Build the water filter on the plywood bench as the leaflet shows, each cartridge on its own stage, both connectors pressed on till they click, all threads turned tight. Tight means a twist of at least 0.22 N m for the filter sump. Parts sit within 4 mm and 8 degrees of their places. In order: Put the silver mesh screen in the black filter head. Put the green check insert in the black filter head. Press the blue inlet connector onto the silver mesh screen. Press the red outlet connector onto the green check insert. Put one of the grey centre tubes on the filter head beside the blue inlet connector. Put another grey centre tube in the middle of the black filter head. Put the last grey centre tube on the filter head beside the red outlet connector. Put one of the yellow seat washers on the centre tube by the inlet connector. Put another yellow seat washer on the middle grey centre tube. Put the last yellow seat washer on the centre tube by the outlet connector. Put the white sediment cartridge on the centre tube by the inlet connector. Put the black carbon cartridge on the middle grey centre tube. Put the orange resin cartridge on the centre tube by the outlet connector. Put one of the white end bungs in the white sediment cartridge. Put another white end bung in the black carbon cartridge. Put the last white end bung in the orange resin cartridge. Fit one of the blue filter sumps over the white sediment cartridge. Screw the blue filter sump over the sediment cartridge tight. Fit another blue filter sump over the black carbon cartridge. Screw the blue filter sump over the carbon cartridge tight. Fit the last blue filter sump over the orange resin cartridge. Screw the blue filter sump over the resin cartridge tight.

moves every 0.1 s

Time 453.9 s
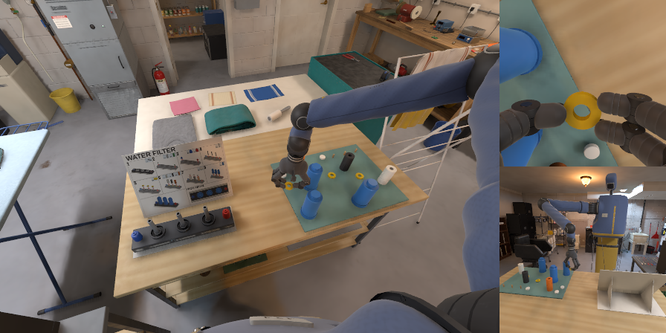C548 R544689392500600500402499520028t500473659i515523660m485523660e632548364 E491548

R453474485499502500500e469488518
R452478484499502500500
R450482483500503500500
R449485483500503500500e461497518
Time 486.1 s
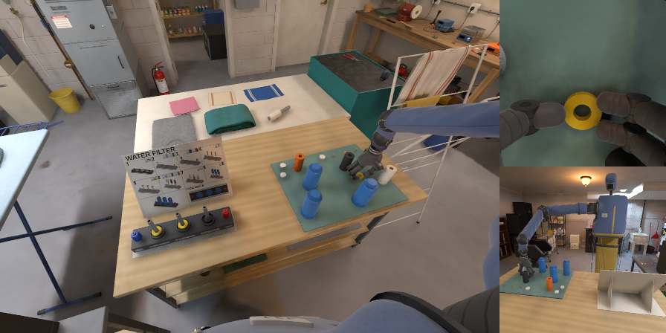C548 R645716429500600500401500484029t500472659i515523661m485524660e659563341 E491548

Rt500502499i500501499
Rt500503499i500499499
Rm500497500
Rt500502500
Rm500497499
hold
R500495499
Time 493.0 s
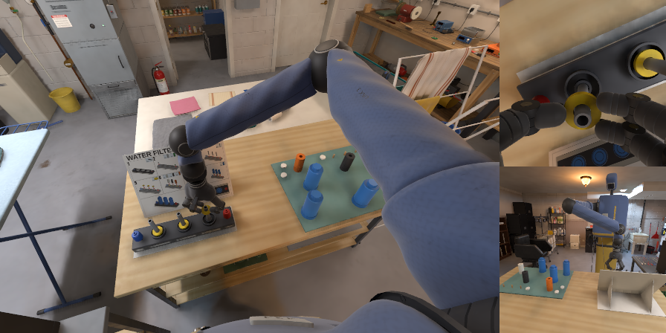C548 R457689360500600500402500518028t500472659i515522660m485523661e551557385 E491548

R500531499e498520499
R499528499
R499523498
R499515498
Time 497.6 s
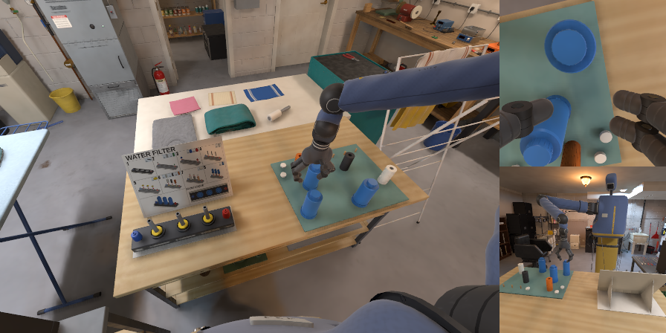C548 R566671391499600500400499496060t500458668i515540669m485540669e653537347 E491548

R551499513e529503472
R551499513501498500500e525504473
R551499513501497499500e522502475
R551499513500497499500e521510476
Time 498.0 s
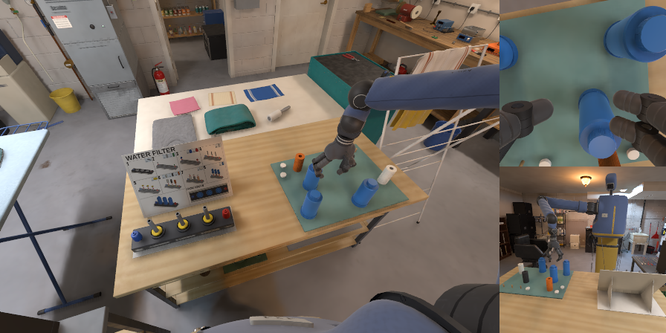C548 R589672398499600500400499492060t500458668i515540669m485540669e664538335 E491548

R551499513500497499500e521516476
R552499513500497499500
R550499513501497499500
R550499513501497499500
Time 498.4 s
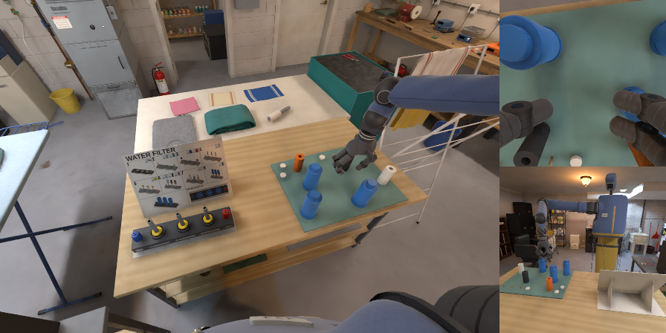C548 R612673404499600500401499487060t500458668i515540669m485540669e672543325 E491548

R551498513501497499500e510502485
R551498513501497499500e507499489
R550498512500498499500
R550498513500498499500
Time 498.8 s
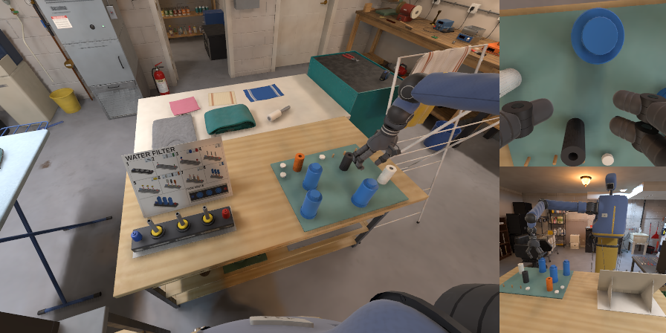C548 R635672411499600500402499483060t500458668i515540669m485540669e676543319 E491548

R551500513500497499500
R552500513501497499500
R550502512501497499500e499501502
R547508511501497499500e495502508
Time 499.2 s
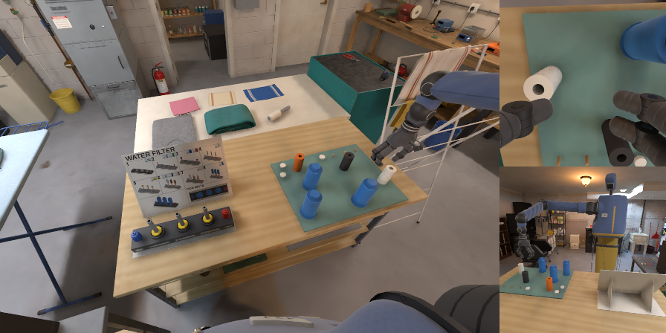C548 R655673416499600500402499479060t500458668i515540669m485540669e677544318 E491548

R541514511501498499500
R529520507500499499500e493516513
R516522504e494519512
R506517501501499499500e494514508
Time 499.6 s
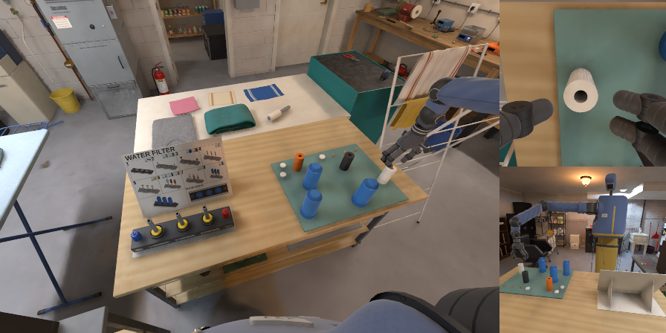C548 R672682421499600499403499476060t500458668i515540669m485540669e674549322 E491548

R501509499e497506506
R499503498501500499500e498504506
hold
hold
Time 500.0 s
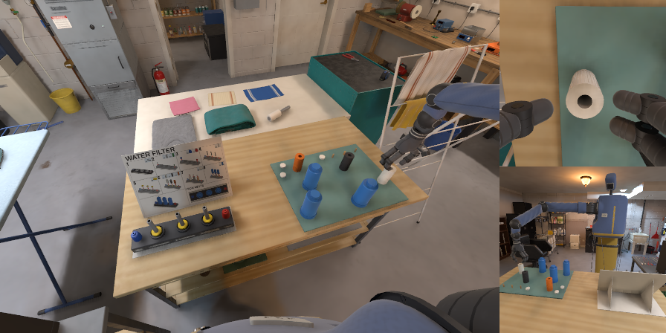C548 R672685421500600500403500475060t500458668i515540669m485540669e674550322 E491548

hold
R498506498
R498515498
R498521498
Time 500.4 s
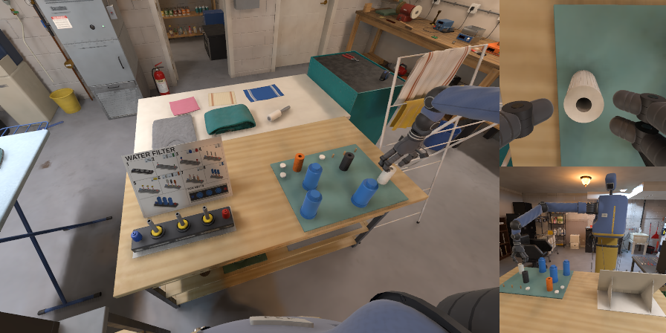C548 R672688421500600500403500475060t500458668i515540669m485540669e674552323 E491548

R498521499
R499516498
R499509499
R499503498
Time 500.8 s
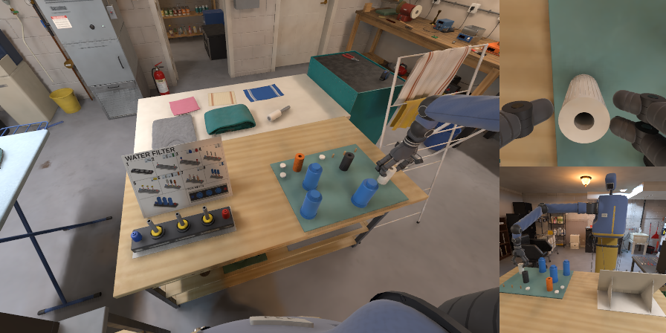C548 R672697421500600500403500475060t500458668i515540669m485540669e672555325 E491548

hold
hold
hold
hold
R499497499
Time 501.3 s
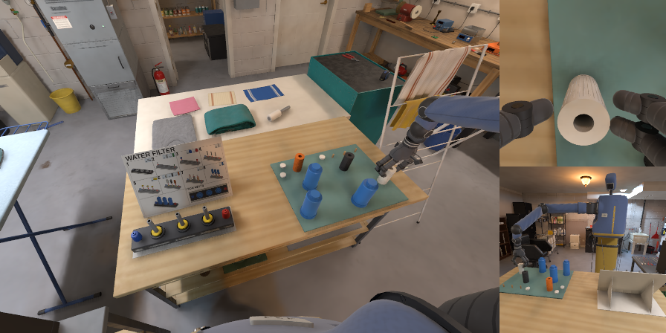C548 R672697421500600500403500475060t500458668i515540669m485540669e672555325 E491548

hold
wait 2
Rt500504495i500495493m500495493
Rt500505492
Ri500496492m500496492
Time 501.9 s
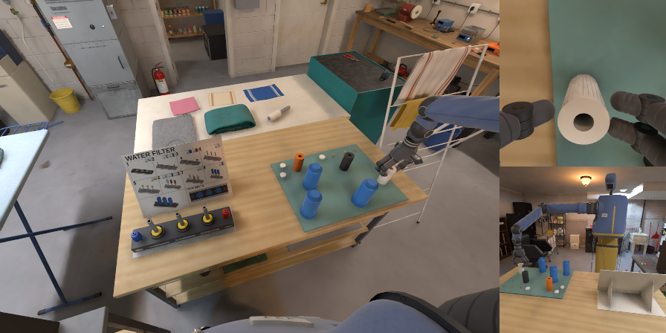C548 R672697421500600500403500475052t500461663i515536664m485536664e672555325 E491548

Ri500496496m500496496
Rt500501499i500496498m500496498
Rt500501499i500496500m500495500
Rt500503499i500495500m500495500
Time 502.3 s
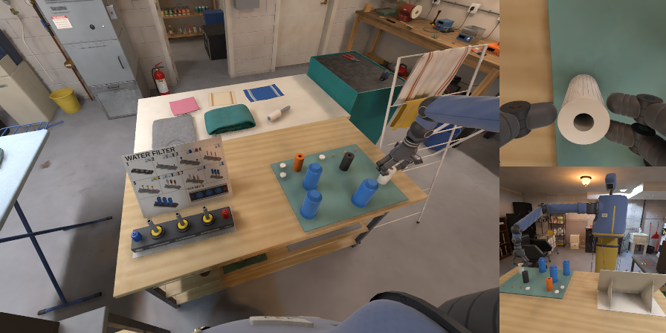C548 R672697421500600500403500475047t500463659i515532660m485532660e672555325 E491548

Rt500504499i500495500m500495500
Rt500504500i500495500m500495500
Rt500498501i500495500m500499500
Rt500499500i500499499m500499499
